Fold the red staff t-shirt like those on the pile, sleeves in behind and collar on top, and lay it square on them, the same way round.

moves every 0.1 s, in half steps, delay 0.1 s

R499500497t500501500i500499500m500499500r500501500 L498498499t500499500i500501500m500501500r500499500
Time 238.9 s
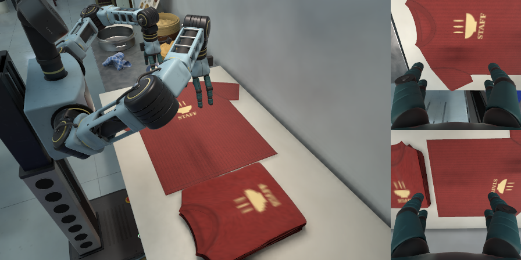C543 R504628436500600500460500592112t519434631i519566631m481566631r481434631e478586365 L456647513500600500540500408112t519566631i519434631m481434631r481566631e389604548

R498502495500498500500t500512500i500488500m500488500r500512500 L496500501500498500500t500488500i500512500m500512500r500488500
R495508490500494500500 L492504504500492500500
R491516482500486500500t500511499i500489499m500489499r500511499 L489510509500486500500t500489500i500511500m500511500r500489500
R490526473500478500500t500511499i500490499m500490499r500510499 L484516516500478500500t500489500i500511500m500511500r500489500
R489536465500470500500t500511500i500489500m500489500r500511500 L478524522500472500500t500489500i500511500m500511500r500489500
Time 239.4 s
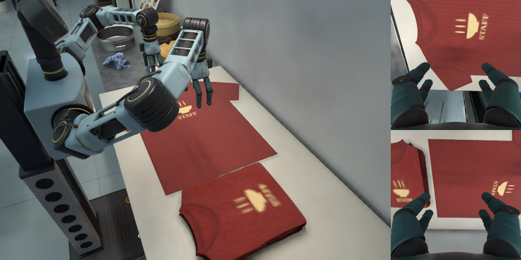C543 R503629434500600500456500590089t519448631i519553631m481553631r481447631e478586363 L455648514500600499545499411090t519553631i519446631m481446631r481554631e388604548

R485546457500462500500t500506501 L472530526500464500500t500497500i500506500m500506500r500494500
R483552452500458500500t500517499i500474498m500474498r500526498 L469534530500458500500t500486499i500523499m500523499r500477499
R483556450500456500500t500507500i500491500m500491500r500509500 L468536531502456501500t500497500i500505500m500505500r500495500
R483560450500456500500t500515498i500476496m500476496r500524496 L471538530502454501500t500482498i500524497m500524497r500476497
R485560452500454500500t500492500i500510500m500510500r500490500 L471542530502454501500t500504500i500493500m500493500r500507500
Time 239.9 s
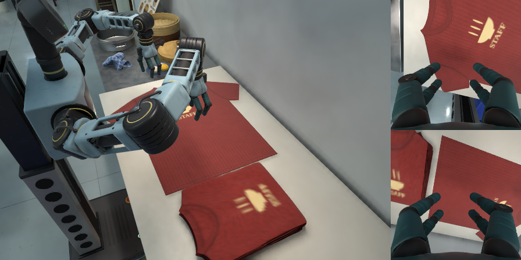C543 R500640425500600500432500573051t519465631i519533631m481533631r481467631e479592353 L449655520500600500568500427059t519539631i519464632m481464632r481536632e380609551

R485562452500454500500 L471542528500454500500i500491500m500491500r500509500
R486562455499454502500 L471544528500456500500
R485564457497456501500 L474544527500456500500t500504500
R486564459497456501500 L475546525502456501500
R486566461500456500500 L477548524502456501500
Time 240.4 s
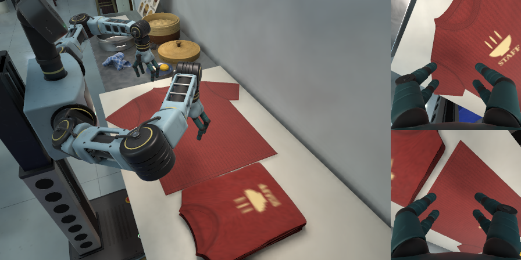C543 R498654415500600500411500546068t519457631i519542631m481542631r481458631e477601342 L443664527500600499589499455068t519542631i519458631m481458631r481542631e372614552

R488568462500456500500r500499500e487532464 L478548522502456501500
R487568464500456500500e487528470 L478550520500454500500
R488570466500454500500 L479550518500454500500
R489570471500454500500 L482554517500456500500
R490572473500454500500 L485554514502456501500
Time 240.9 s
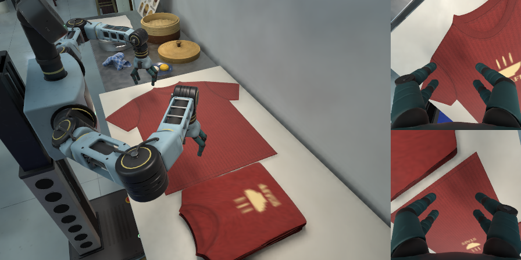C543 R495669408500600500401500513069t519457631i519542631m481542631r481457631e475608335 L439676532500600499599500487069t519543631i519458631m481457631r481543631e365619552

R491572476500456500500 L487556513502456501500
R493574478500456500500 L488556511501456498500
R493572483501458498500 L491554508501458498500
R494568487501460498500 L492550506500460500500
R496558492501466498500 L494544504500464500500
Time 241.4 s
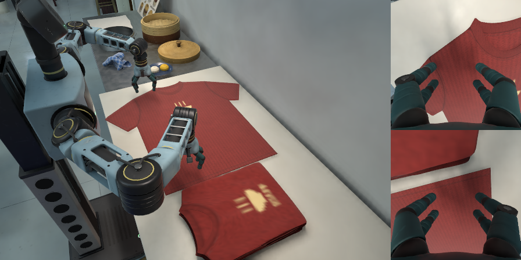C543 R494685403500600500402500480069t519457631i519542631m481542631r481457631e473615331 L437688534500600500598500520069t519543631i519457631m481457631r481543631e363622551

R498550493500470500500 L496536501500470500500
R499538496500478500500e506502506 L496528501502478501500
R499528497500484500500 L498520499501484498500
R498516499501490498500 L498512499501490498500
hold
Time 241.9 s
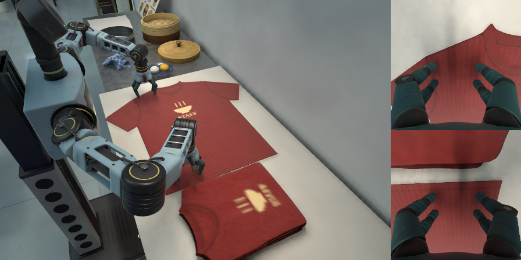C543 R494695402499600500408499461069t519457631i519542631m481542631r481457631e474617332 L436695535500600500592500538069t519543631i519457631m481457631r481543631e363623552

hold
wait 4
R499498497
hold
hold
hold
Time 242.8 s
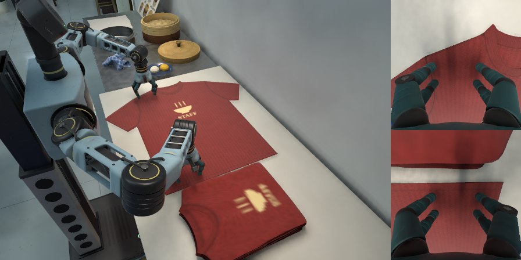C543 R494695402500600500408500460069t519457631i519542631m481542631r481457631e474617332 L436695535500600500592500540069t519543631i519457631m481457631r481543631e363623552

R498500499 L498500499
R498510499 L499508497
R498518499 L499518497
R498524499 L498524499
R498522499 L498522499
R498518499 L498516499
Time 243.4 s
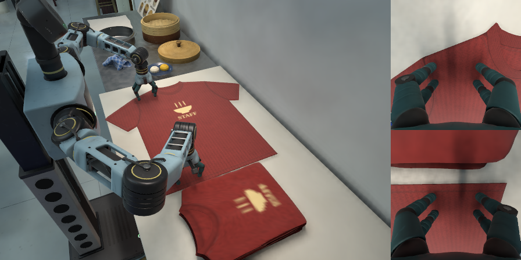C543 R493699402500600500408500460069t519457631i519542631m481542631r481457631e475618332 L436699535500600500592500540069t519543631i519457631m481457631r481543631e364623552

R498510499 L498510499
R499506497 L498508499
R499506497 L498506499
R499506497 L498506499
R498506499 L498504499
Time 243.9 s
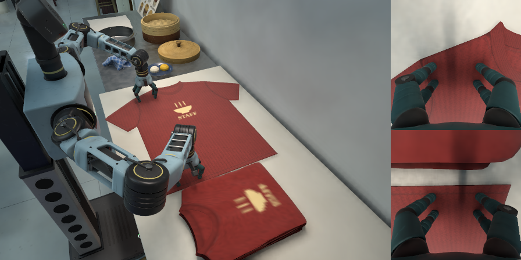C543 R494701402500600500408500460069t519457631i519542631m481542631r481457631e475618333 L436701535500600500592500540069t519543631i519457631m481457631r481543631e365624552

R498506499 L498504499
R498506499 L498504499
Ri500501500m500501500
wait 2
Rt500506500i500495500m500495500r500505500 L498504499t500495500i500504500m500504500r500496500
hold
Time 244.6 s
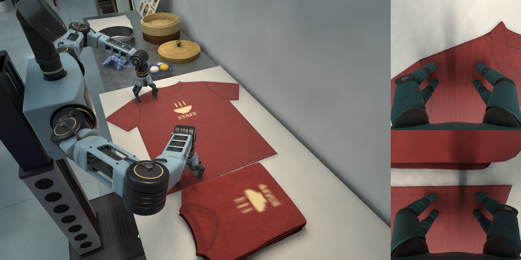C543 R493701402500600500408500460069t519457631i519543631m481543631r481457631e476619333 L436701535500600500592500540069t519543631i519458631m481457631r481543631e365624552

Ri500494500m500494500r500505500 Lt500495500i500504500m500505500r500495500
Rt500505500i500494500m500494500r500505500 Lt500495500i500505500m500505500r500495500
Rt500505500r500505500 Lt500495500m500505500r500495500
Rt500505500i500495500m500495500r500505500 Lt500495500i500505500m500505500r500495500
R498504499t500505500i500495500m500495500r500505500 Lt500495500i500505500m500505500r500495500
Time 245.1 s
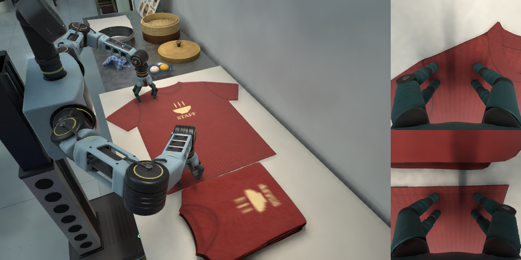C543 R493701402500600500408500460058t519463631i519537631m481537631r481462631e475619333 L436701535500600500592500540059t519537631i519462631m481461631r481538631e365624552

Rt500505500i500495500m500495500r500505500 Lt500495500i500505500m500505500r500495500
Rt500505500i500495500m500495500r500505500 Lt500495500i500505500m500505500r500495500
Rt500505500i500495500m500495500r500505500 L498502499t500495500i500505500m500505500r500495500
Rt500505500r500505500 Lt500495500i500505500m500505500r500495500
Rt500505500i500496500m500499500r500505500 L498504499t500495500i500505500m500499500r500495500
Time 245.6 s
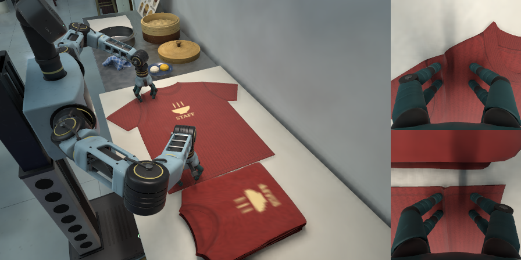C543 R493701402500600500408500460047t519469631i519532630m481532631r481468631e475619333 L436701535500600500592500540048t519531631i519467631m481466631r481533631e365624552

Rt500504500i500496500m500501500 Lt500495500i500505500r500495500
Rt500504500i500496500r500505500 Lt500495500i500505500m500498500r500495500
Rt500504500i500496500 Lt500495500i500505500r500495500
Rt500504500i500501500r500504500 Lt500495500i500505500r500495500
Rt500504500r500504500 Lt500495500i500505500r500495500
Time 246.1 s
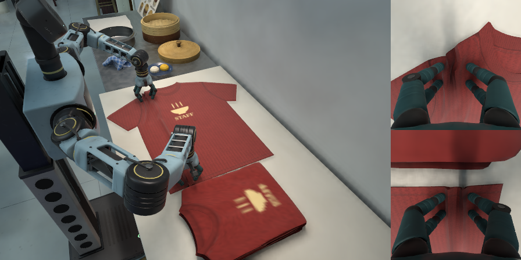C543 R493701402500600500408500460037t519475631i519528631m481532630r481473631e475619333 L436701535500600500592500540037t519525631i519472631m481466631r481527631e365624552

Rt500504500r500504500 Lt500495500i500505500r500495500
Rt500504501r500504501 Lt500495500i500505500r500495500
Rt500501501i500501501r500504501 Lt500495500i500506500r500495500
Rt500498500r500504500 L498504499t500495500r500495500
Rr500505500 Lt500495500i500506500r500495500
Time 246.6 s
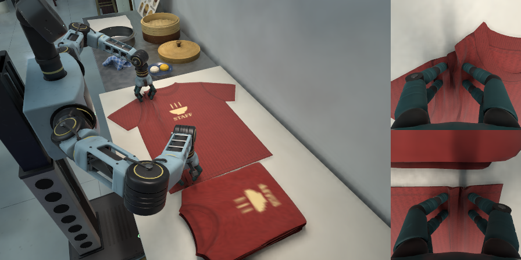C543 R494701402501600500408501460034t519479631i519529631m481532630r481478631e475619333 L436701535500600500592500540025t519518631i519477631m481466631r481520631e365624552

Rr500506500 Lt500495500i500506500r500495500
Lt500495500i500506500r500495500
Rr500505500 Lt500494500i500506500r500495500
Rr500505500 L498504499t500494500i500507499r500495500
R498504499r500505500 Lt500494500i500507499r500495500
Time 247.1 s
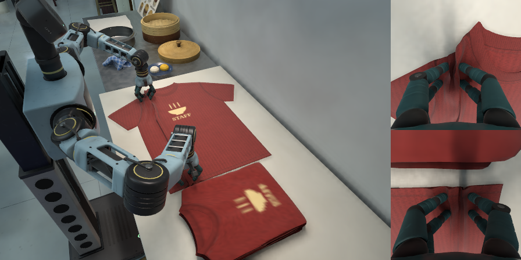C543 R493701402500600501408501460035t519478631i519529631m481532630r481483631e475619333 L436701535500600500592500540013t519511631i519482632m481466631r481513631e365624552

Rr500505500 Lt500494499i500507499r500495500
Rr500505500 Lt500494499r500495500
Rr500505500 Lt500499499i500502499r500495500
Rr500505500 Lr500495500
Rr500505500 Lr500495500
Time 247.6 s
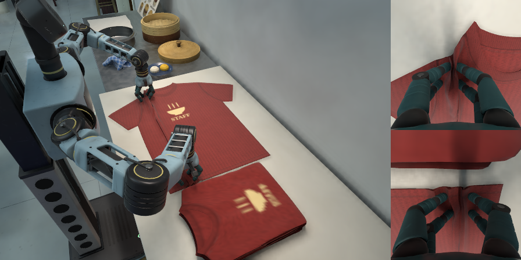C543 R494701402500600501408500460035t519478631i519529631m481532630r481488631e475619333 L436701535500600500592500540005t519506632i519485632m481466631r481506631e365624552

Rr500505500 L498502499m500501500r500498500
Rr500505500 Lt500488494i500520491m500521496r500483490
Rr500506500 L498504499t500478487i500535479m500538487r500470477
Rr500506500 Lt500472480i500543468m500544478r500465467
Rr500506500 Lt500472481m500536480r500469471
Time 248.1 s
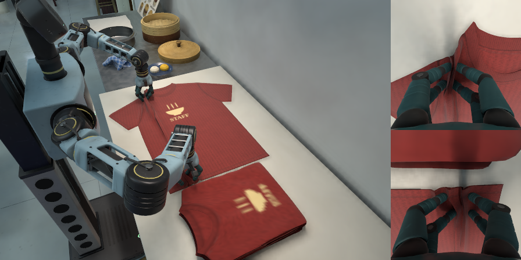C543 R494701402500600501408500460036t519478631i519529631m481532631r481494631e475619333 L436701535500600500592500540002t518505630i519487631m481478629r481496627e365624552

Rt500506499i500489498m500489499r500510495
Rt500518493i500470490m500471492r500525483 L498504499
Rt500528487i500457478m500456480r500535469
R499504497t500526486i500462476m500459477r500534469
Rt500520490i500471481m500459477
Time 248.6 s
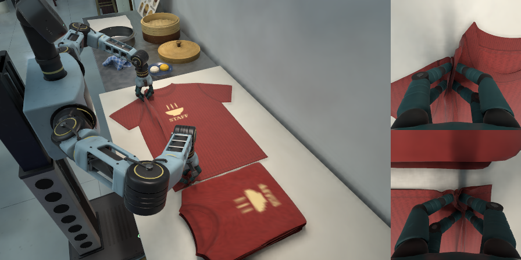C543 R493702402500600500408500460003t518491626i519511626m481523629r481504627e475619333 L436701535500600500592500540002t518505630i519487630m481479629r481496627e365624552

hold
Rt500520489
R498504499i500470480m500459476
Ri500469480
hold
hold
Rt500520488
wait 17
R503498499 L501498503
R508490501 L505490504
R515478505 L513478506500500500500
R521466507 L520464509
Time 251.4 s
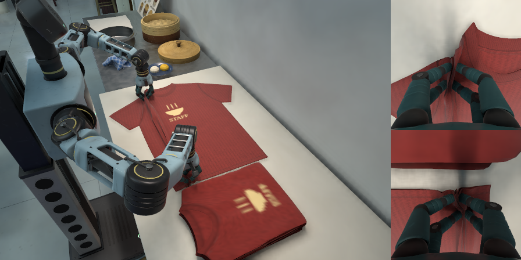C543 R494701403500600500408500460003t518492627i519511627m481522630r481505628e475619333 L437701535500600500592500540002t518505630i519487630m481479629r481496627e365624552

R530454510 L529454514
R540446514 L538446519
R547444518 L545444522
R550446519 L549446523
R554448522 L551448524
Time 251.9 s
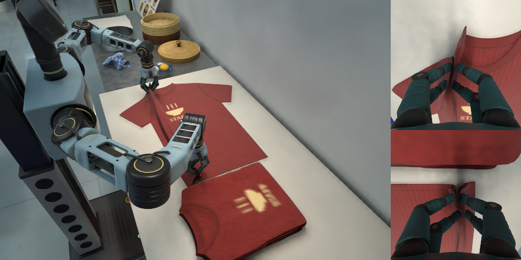C543 R502691406500600500408500460003t518492627i519511627m481522630r481505628e477616335 L444690539500600500592500540002t518505630i519487631m481479629r481496627e370622552

R554450522 L553450524
R556452523 L556452523
R556454521 L556454523
R557456524 L557454524
R557456524e520480547 L557456526
